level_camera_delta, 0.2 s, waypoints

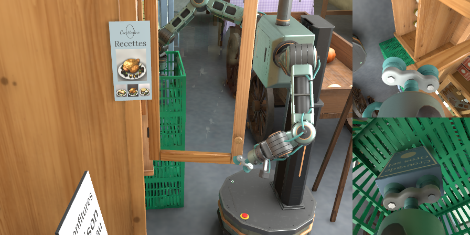R -82 955 2154, 0 100 0, -96 0 26, 40. L 235 845 1161, -53 73 43, -77 -63 13, 40. Camera 1827, 0 49 87, 100 -1 0

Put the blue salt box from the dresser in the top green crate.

R500480501501500501500 L500500500
